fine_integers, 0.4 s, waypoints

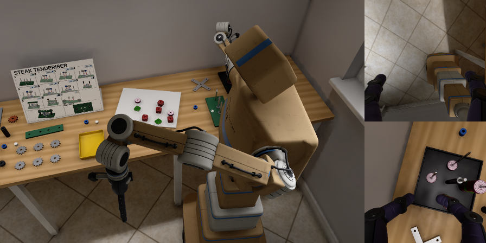R -72 -751 162, -31 -13 -94, -38 93 0, 35, tips 0 -26 146, 0 25 146. L 482 256 438, 0 0 -100, 0 -100 0, 126, tips 0 75 146, 0 -74 147. Base. Camera 347 701 1336, -6 -63 -77, -100 8 1
-7181,-75062,16155,5373,-27474,975,3486,0,-2602,14552,0,2544,14618,48221,25625,43753,-31401,12,43,12610,0,7455,14602,0,-7408,14653,0,0,0

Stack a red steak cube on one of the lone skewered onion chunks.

4263,-73649,14542,11676,-26012,1802,3852,0,-2790,14654,0,2654,14707,48226,25627,43734,-31414,11,52,12610,0,7455,14602,0,-7408,14653,-2,-1,-1
